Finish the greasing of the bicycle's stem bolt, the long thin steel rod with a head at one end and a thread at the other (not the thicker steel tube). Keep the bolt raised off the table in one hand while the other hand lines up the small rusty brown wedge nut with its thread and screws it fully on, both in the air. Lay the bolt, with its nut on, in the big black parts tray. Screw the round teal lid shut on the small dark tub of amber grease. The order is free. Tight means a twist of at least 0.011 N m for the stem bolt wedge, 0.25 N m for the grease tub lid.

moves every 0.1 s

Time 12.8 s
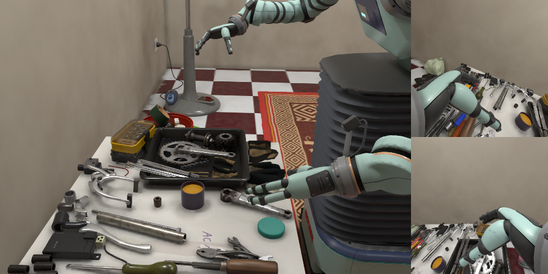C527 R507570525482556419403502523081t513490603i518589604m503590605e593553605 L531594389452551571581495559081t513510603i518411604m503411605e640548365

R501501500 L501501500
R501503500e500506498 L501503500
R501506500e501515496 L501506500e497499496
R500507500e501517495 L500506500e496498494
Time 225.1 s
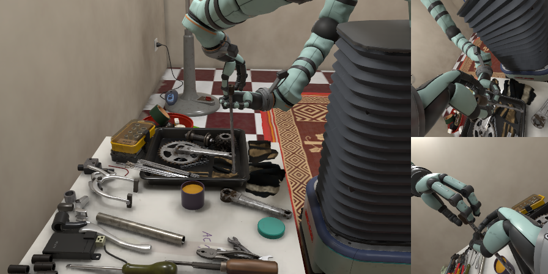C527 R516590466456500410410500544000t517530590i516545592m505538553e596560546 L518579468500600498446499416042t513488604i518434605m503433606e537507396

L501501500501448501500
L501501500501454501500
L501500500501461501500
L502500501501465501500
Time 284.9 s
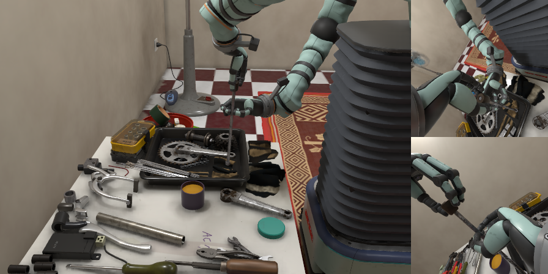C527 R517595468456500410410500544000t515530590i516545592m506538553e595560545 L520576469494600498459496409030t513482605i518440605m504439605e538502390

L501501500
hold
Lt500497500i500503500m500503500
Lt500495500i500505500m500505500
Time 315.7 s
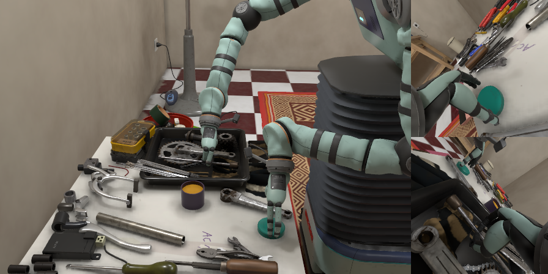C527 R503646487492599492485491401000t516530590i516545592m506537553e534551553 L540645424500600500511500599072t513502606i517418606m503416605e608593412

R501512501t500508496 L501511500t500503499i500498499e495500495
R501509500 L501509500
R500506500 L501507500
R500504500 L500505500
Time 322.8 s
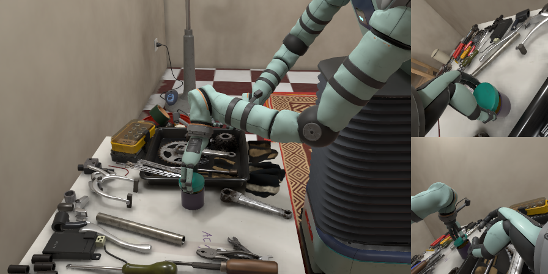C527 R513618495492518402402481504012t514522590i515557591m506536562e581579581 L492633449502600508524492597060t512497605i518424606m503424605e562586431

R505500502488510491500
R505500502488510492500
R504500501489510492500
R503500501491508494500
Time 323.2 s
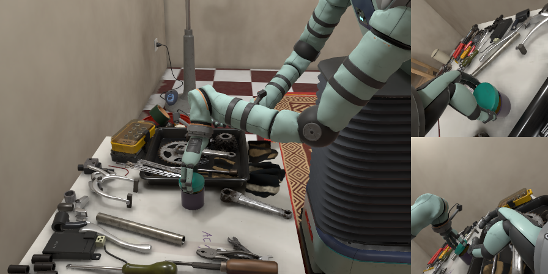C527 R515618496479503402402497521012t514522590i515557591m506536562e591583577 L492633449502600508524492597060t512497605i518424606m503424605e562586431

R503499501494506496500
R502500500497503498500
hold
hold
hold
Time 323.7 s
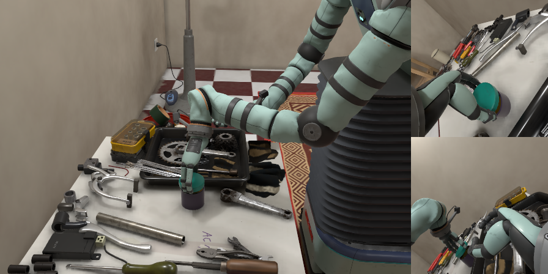C527 R515617496475500403403500525012t514522590i515557591m506536562e594585576 L492633449502600508524492597060t512497605i518424606m503424605e562586431

R500500500
hold
R500500499
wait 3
L501502499
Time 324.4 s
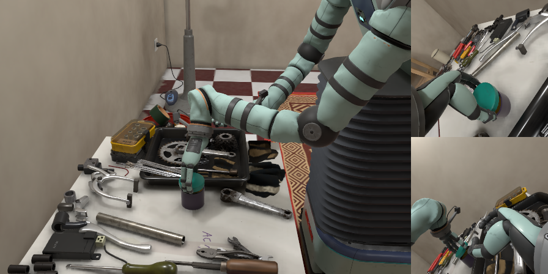C527 R515617496476500403403500524012t514522590i515557591m506536562e594585576 L492633449502600508524492597060t512497605i518424606m503424605e562586431

L501504498
L501506499
L501506500
L501504500
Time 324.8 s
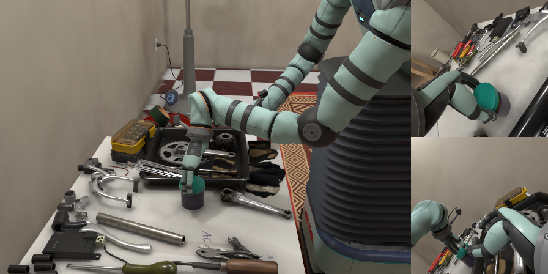C527 R515617496476500403403500524012t514522590i515557591m506536562e594585576 L492635449502600508524492597060t512497605i518424606m503424605e562587430

L501503500
L501502501
L501501502
L501500502
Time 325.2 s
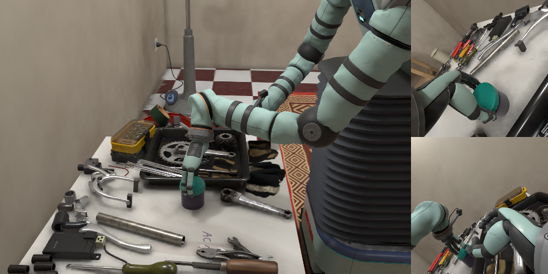C527 R515617496476500403403500524012t514522590i515557591m506536562e594585576 L492636449502600508524492597060t512497605i518424606m503424605e562586431

L501500502
L501500502
L501501502499500501500
L501501501498500501500
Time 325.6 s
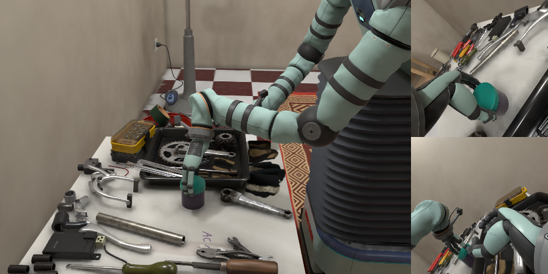C527 R515617496476500403403500524012t514522590i515557591m506536562e594585576 L493636450501600507524492597060t512497605i518424606m503424605e562586431

L501501501497500501500i499516500m501512499
L501501501497500501500
L500501501497500501500
L500501501497500501500
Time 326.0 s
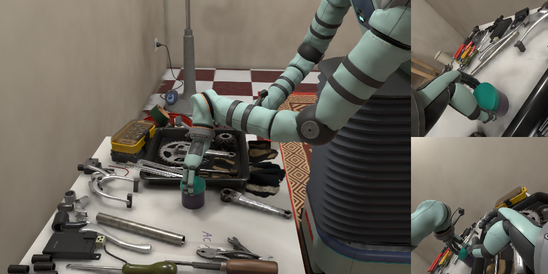C527 R515617496476500403403500524012t514522590i515557591m506536562e594585576 L493636451500600503524497597060t512497605i517424606m504424605e562586432

L501502501497500501500
L501503500
L501504500
L501505500
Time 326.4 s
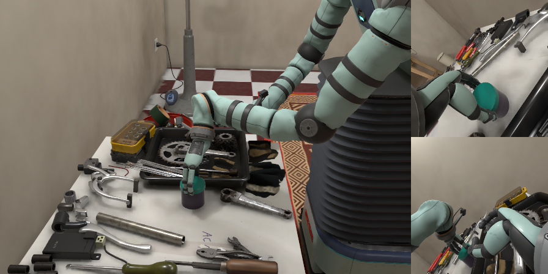C527 R515617496476500403403500524012t514522590i515557591m506536562e594585576 L493637451499600500525500597060t512497605i517424606m504424605e561586433

L501507500
L501509499
L501510499
Lt502473498i500515500m500510499
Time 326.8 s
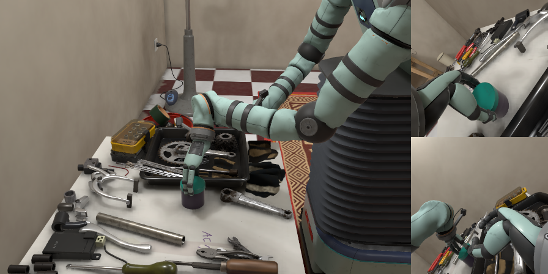C527 R515617496476500403403500524012t514522590i515557591m506536562e594585575 L492637451499600500525501597060t512497605i517424606m504425605e561585433

hold
hold
L501506500499500500500e497500497
L501503499
L500501499500500498500
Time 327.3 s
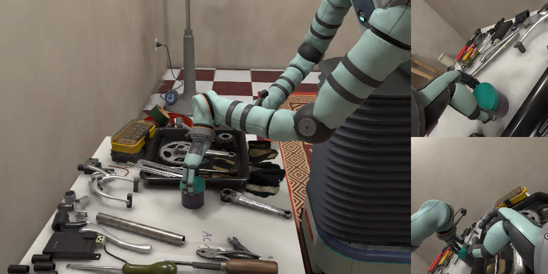C527 R515617496476500403403500524012t514522590i515557591m506536562e594585576 L492637451499600499525502597060t512497605i517424606m503424605e561586433

L500500499501500497500
L500501499501500496500
L500501499501500496500
hold
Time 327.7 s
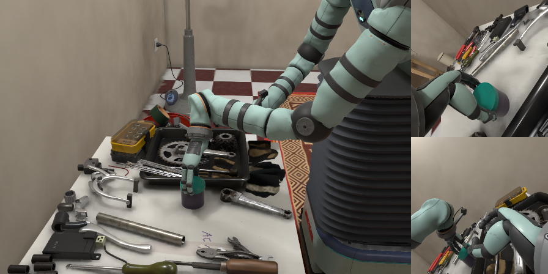C527 R515617496475500403403500525012t514522590i515557591m506536562e594585576 L492636451505600500525499597060t512497605i518424606m503424605e559585434

L501501500
L502502500
L503502500
hold
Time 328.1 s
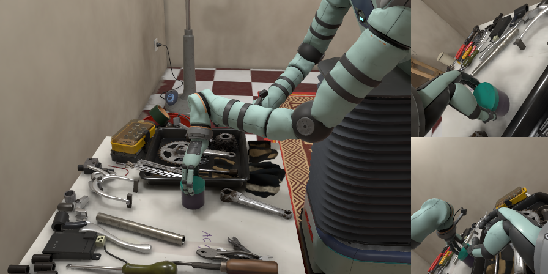C527 R515617496476500403403500524012t514522590i515557591m506536562e594585576 L493636451505600500525498597060t513496605i518424606m503424605e560585434

L502503500500500501500
L502503501499500502500
L502503501499500503500
L502504500499500503500
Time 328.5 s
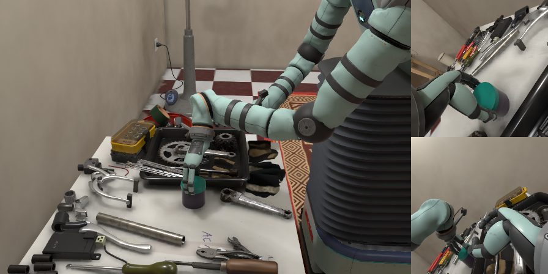C527 R515617496476500403403500524012t514522590i515557591m506536562e594585576 L493636451502600499525500597060t513496605i518424606m503424605e561586433

L502504500499501502500
L502505500499503502500
L502506500499505502500
L502507499500507501500t500473497
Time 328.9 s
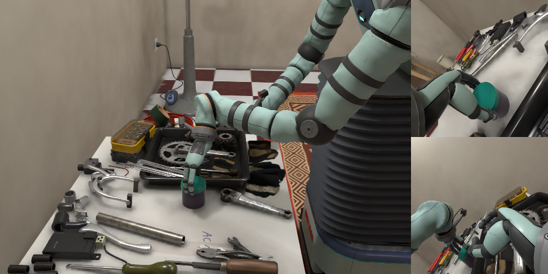C527 R515617496476500403403500524012t514522590i515557591m506536562e594585576 L493637451498600498529503596060t514496605i518424606m503424605e562586432

L502508499500507500500
hold
Lt497474497i500516500
L501507499
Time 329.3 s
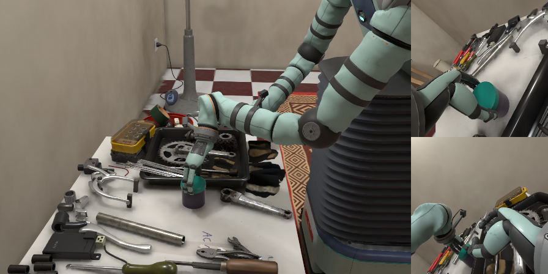C527 R515617496476500403403500524012t514522590i515557591m506536562e594585576 L493637451498600498534503594060t514496605i517423606m503424605e562587430

hold
L501506499500500499500
L501504499500495500500
L501502500499490500500t496474497
L501500501497493501500
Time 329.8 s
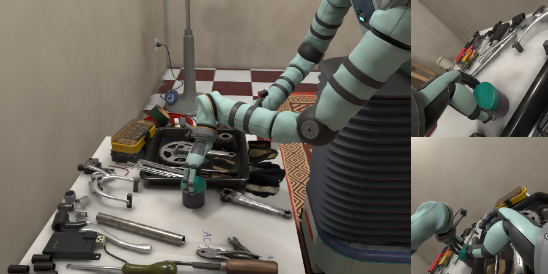C527 R515617496476500403403500524012t514522590i515557591m506536562e594585576 L493637451498600497527503596060t511496605i518424606m503424605e562586433

L501499502495497502500
L501499502493499502500t502474498m501512499
L501500501493500502500
L501501500
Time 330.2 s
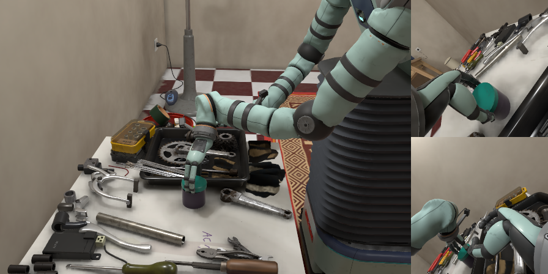C527 R515617496476500403403500524012t514522590i515557591m506536562e594585576 L493636452496599488524512596060t509496605i518424606m504424605e561585436

L500502499
L500502498t504473498m500511499
L500502497
hold
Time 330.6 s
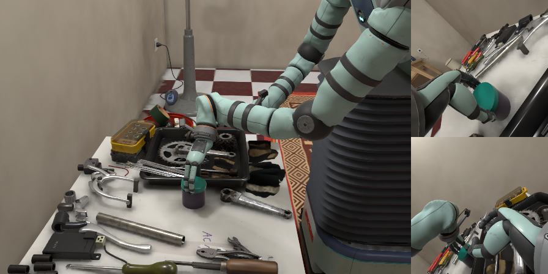C527 R515617496476500403403500524012t514522590i515557591m506536562e594585576 L493637451495599488524513596060t511497605i518424606m504424605e561585436

L501503499
L501504499
L500504499t504473497
hold
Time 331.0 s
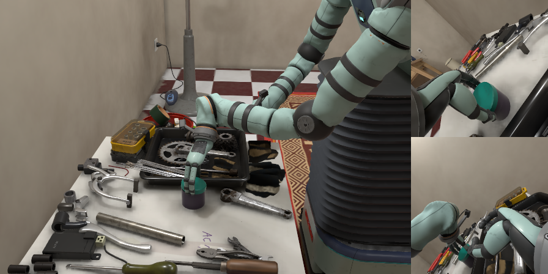C527 R515617496476500403403500524012t514522590i515557591m506536562e594585576 L493637451495599488524513596060t511497605i518424606m504424605e561585436

hold
hold
L500504499502500499500
L500504498504500498500
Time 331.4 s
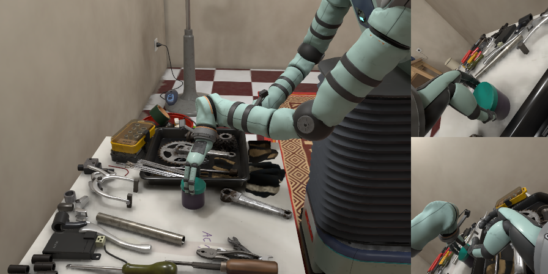C527 R515617496476500403403500524012t514522590i515557591m506536562e594585576 L493637451496599489524512596060t512496605i518424606m504424605e561585435

L500504498505500498500
L500505498505500498500e498500492
L501505498506502498500
L501505499506505497500
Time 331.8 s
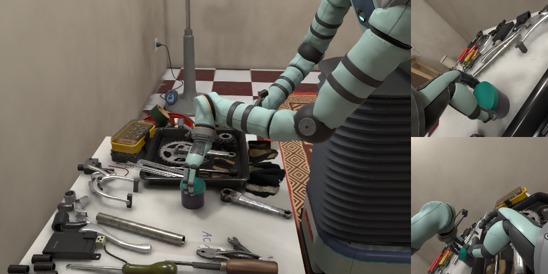C527 R515617496476500403403500524012t514522590i515557591m506536562e594585576 L493637450498600496526505596060t513496605i518424606m504424605e561586433

L501506499505508498500
L501507499504512499500
L501507500502515499500
L501508501501516499500t499474497i500517500m500511499
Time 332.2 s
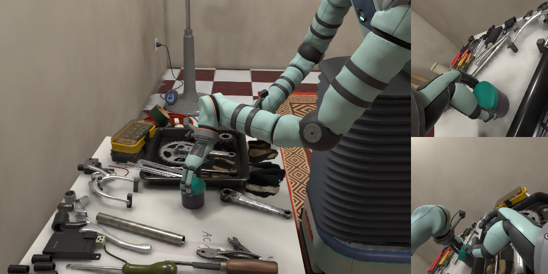C527 R515617496476500403403500524012t514522590i515557591m506536562e594585576 L493637450499600499541502591060t515496605i517423606m503424605e563587426

L501508501501516499500
L501509500502516499500
L501509500502517498500e496498476
L502508500501516498500t498474497
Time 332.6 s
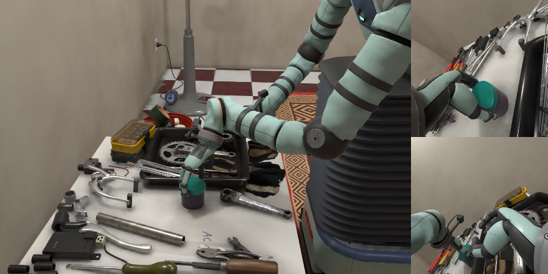C527 R515617496476500403403500524012t514522590i515557591m506536562e594585576 L493638450499600498562502578060t515496605i517424606m502425604e562587418

L502509500501515499500
L502509500501514499500
L502509500501509498500t500474497i500516500m501510500
hold
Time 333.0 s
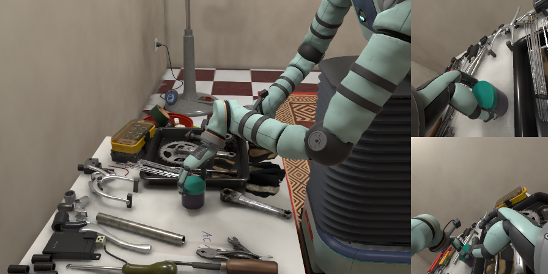C527 R515617496476500403403500524012t514522590i515557591m506536562e594585576 L493638451499600498575502566059t515496605i517424606m502425604e562586412

hold
L502508499501501500500
hold
hold
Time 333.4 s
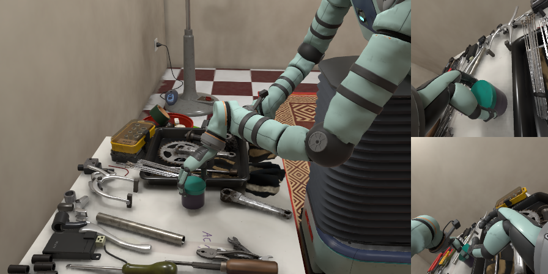C527 R515617496476500403403500524012t514522590i515557591m506536562e594585576 L493639451499600500576501565058t515495605i518424606m502425605e562586411

L501504499t499481498i500512500m501507499
L500502499t500494500i500504500m500502500
L500502500t500501500i500499500m500499500
L501501500t500501500i500498500
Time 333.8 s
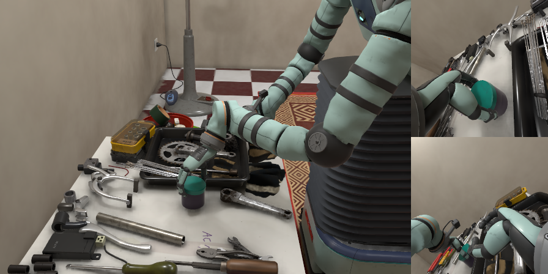C527 R515617496476500403403500524012t514522590i515557591m506536562e594585576 L493639451500600500576500565060t516497605i518423606m502425605e562587411

Lt500501500i500498500m500498500
Lt500501500i500498500m500497500
L500500500500497500500t500506500i500494500m500493500
L500498499500493500500t498509500i500492499m501492500
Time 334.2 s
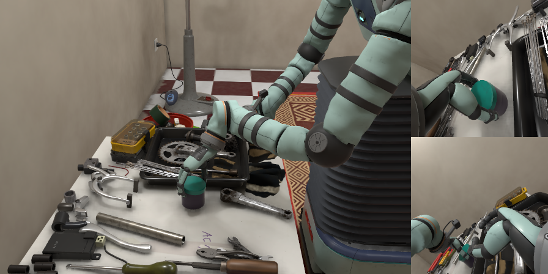C527 R515617496476500403403500524012t514522590i515557591m506536562e594585576 L493639451499600500575500567067t516499605i518419606m502421605e562587412

L500497499500488500500t498507500i500495500
L501496500500485500500t498503500i500499500e500501519
L501497500500483500500i500502500e499500521
L500498500500483500500
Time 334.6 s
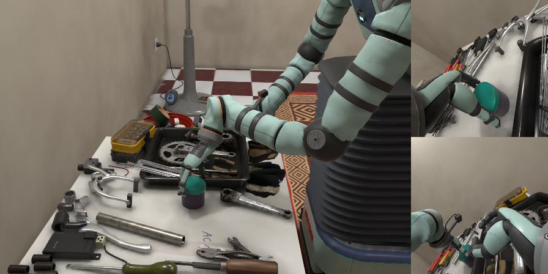C527 R515617496476500403403500524012t514522590i515557591m506536562e594585576 L493637450500600500558500581079t513506605i518415606m503415605e563587419

L500499500499483500500
L500500500499482500500
L500501500500482501500
L501501500500484501500
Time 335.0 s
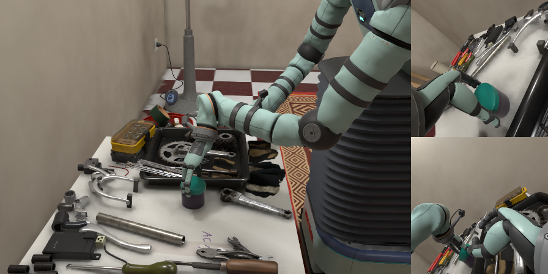C527 R515617496476500403403500524012t514522590i515557591m506536562e594585576 L493636450499600500534500594076t513506605i518419607m503415605e562587429

L501501500499488500500
L501501500500492500500
L501500500500496500500
hold
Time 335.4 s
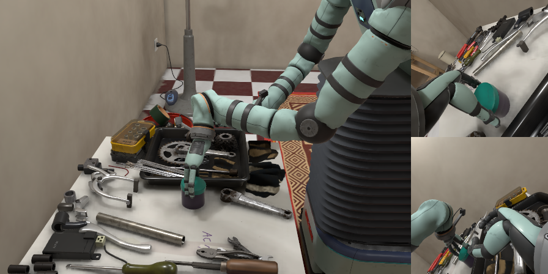C527 R515617496476500403403500524012t514522590i515557591m506536562e594585576 L493636450500600500522500598076t513506605i518419607m503415605e562586434

hold
hold
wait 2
L500502499
hold
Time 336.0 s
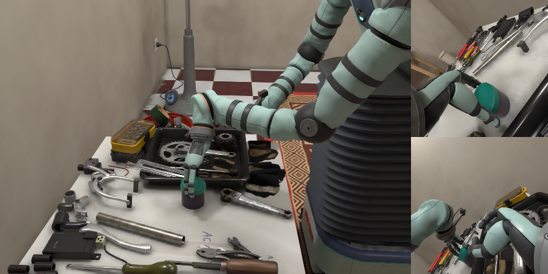C527 R515617496476500403403500524012t514522590i515557591m506536562e594585576 L493636450500600500522501598076t513506605i518419607m503415605e562586434

hold
hold
L500500499500514502500e501504480
L500500499501529503500
L501501500501540503500
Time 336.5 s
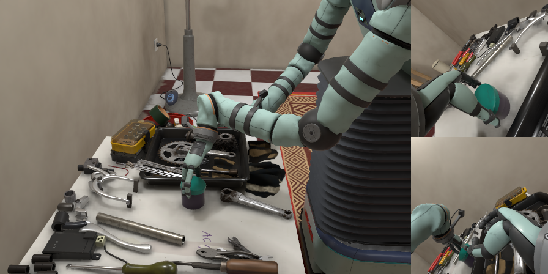C527 R515617496476500403403500524012t514522590i515557591m506536562e594585576 L493636450497600500541501591076t513506605i518419607m503415605e563587425

L502501501500546504500e497497436
L503502501499549505500
L503503500498550505500
L503502500498549505500e481469443
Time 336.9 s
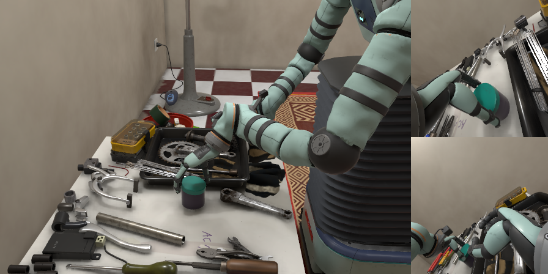C527 R515617496476500403403500524012t514522590i515557591m506536562e594585576 L493637451490600501591509541076t513506605i518419607m503415605e561583399

L503501499497547505500
L502501499497541504500
L501500500498532503500
L501500499499520502500i500495498e488481486
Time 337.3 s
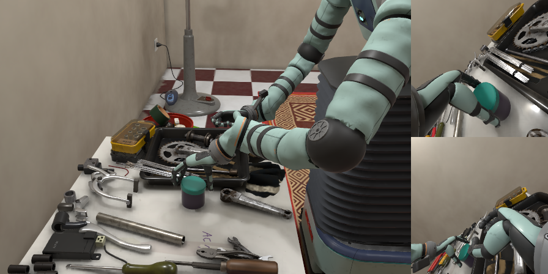C527 R515617496476500403403500524012t514522590i515557591m506536562e594585576 L493637451485599503597516481076t513506605i518419607m503415605e554570383

L501501499500510500500i500496499
hold
L500500501500501500500
hold
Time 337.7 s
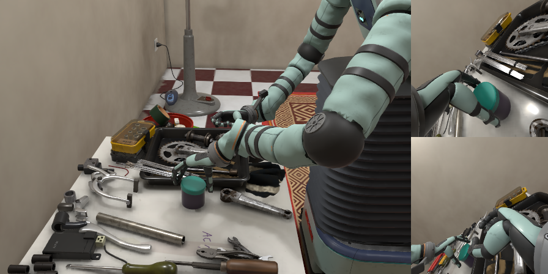C527 R515617496476500403403500524012t514522590i515557591m506536562e594585576 L493637450485599504595516473078t513506605i518416606m503415605e552568381

L501500500
Lt499498500m500503500
Lt499496500i500502500m500505500
L501501501i500502500m500505500
Lt500497500m500505500
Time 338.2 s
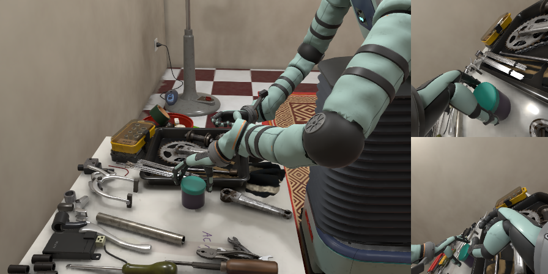C527 R515617496476500403403500524012t514522590i515557591m506536562e594585576 L494637451485599504595516473071t513502605i518419607m503419605e552568381

Lt500497500i500499499m500505500
Lt500497500i500493498m500505500
Lt500497500m500505500
Lt500497500m500501500
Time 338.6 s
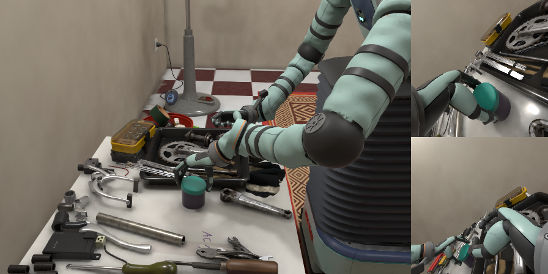C527 R515617496476500403403500524012t514522590i515557591m506536562e594585576 L494637451485599504595516473067t513500605i517417606m503424605e552568381

Lt500492501i500502501m500503500
Lt501481500i500511502m500507499
Lt501472498i500517503m500510499
Lt501475498i500514502m500511499
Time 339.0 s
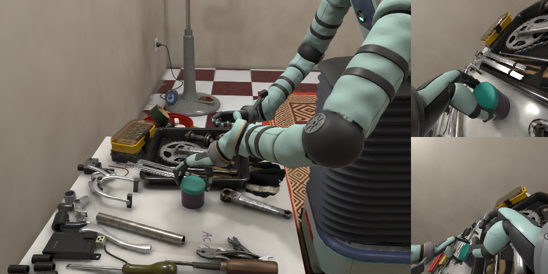C527 R515617496476500403403500524012t514522590i515557591m506536562e594585576 L494637451485599504595516473061t513495605i518421607m503423605e552568381

L500500501t501475497i499512501m501514498
Li499513501
Li499512501
Lt500475497
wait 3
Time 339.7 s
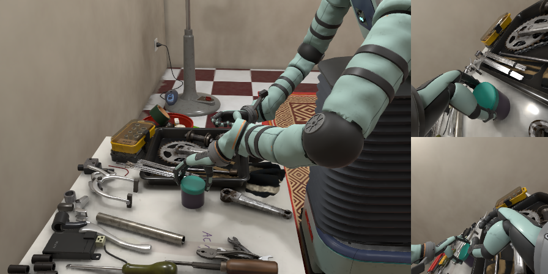C527 R515617496476500403403500524012t514522590i515557591m506536562e594585576 L493637451485599504595516473060t513496605i518422607m503424605e552568381

L500500500500500499500
L499500501500500498500
L499500501499500497500
L499501500499500497500
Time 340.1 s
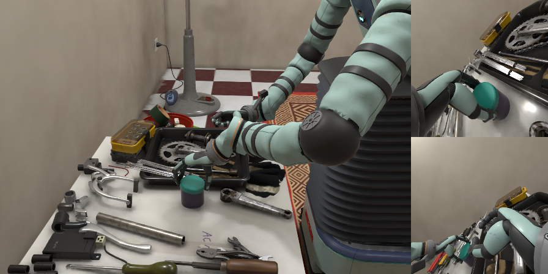C527 R515617496476500403403500524012t514522590i515557591m506536562e594585576 L493637451488599503595512473060t513496605i518422607m503424605e551567382

L499501500499500497500
L499501500499500497500
L499502500499500497500
L500502500499500497500
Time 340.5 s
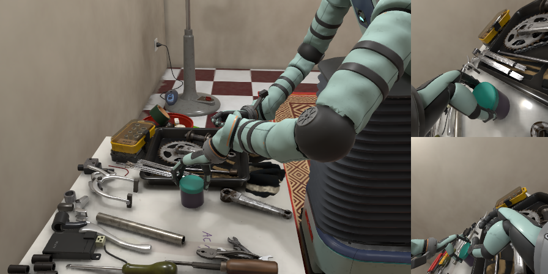C527 R515617496476500403403500524012t514522590i515557591m506536562e594585576 L493637451492600502596508472060t513496605i518422607m503424605e549566382

L500502500
hold
hold
L500501500501500499500
L500500500502501500500
